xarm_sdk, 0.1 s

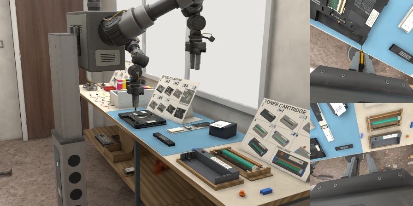R 449 -291 1242, 0 0 -100, -1 -100 0, 30. L 348 175 956, 0 0 -100, 24 -97 0, 14. Base. Camera -498 -1609 1457, 47 85 -24, 88 -48 0
right.set_servo_cartesian([449.3, -290.5, 1241.8, 179.9, -0.1, -0.3])
right.set_gripper_position(231)
left.set_servo_cartesian([348.5, 175.4, 956.3, 179.9, 0.0, 13.9])
left.set_gripper_position(105)
base.move(0.0, 0.0, 0.0)

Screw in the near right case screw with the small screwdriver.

right.set_servo_cartesian([449.2, -290.6, 1241.5, 180.0, -0.1, -0.3])
left.set_servo_cartesian([349.0, 174.0, 956.2, 179.9, 0.0, 44.9])
left.set_gripper_position(0)
